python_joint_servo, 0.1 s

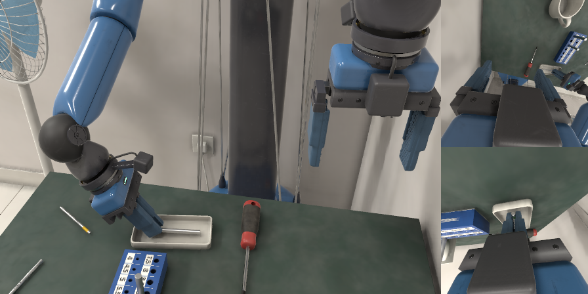R joints 11 20 42 33 -74 64, 494 -181 23, -2 53 -85, -100 -5 0, 7. L joints -11 37 74 0 -111 11, 628 111 303, 0 0 -100, 0 -100 0, 94. Torso joints 832. Camera 1050 -17 617, -80 -6 -60, -8 100 0
right.servo_j([0.199, 0.357, 0.741, 0.570, -1.295, 1.110])
right.gripper.move(0.007)
left.servo_j([-0.189, 0.647, 1.286, 0.000, -1.933, 0.189])
left.gripper.move(0.094)
torso.move(0.832)

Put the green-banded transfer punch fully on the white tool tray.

right.servo_j([0.198, 0.365, 0.728, 0.567, -1.296, 1.114])
right.gripper.move(0.022)
left.servo_j([-0.189, 0.646, 1.287, 0.000, -1.934, 0.189])
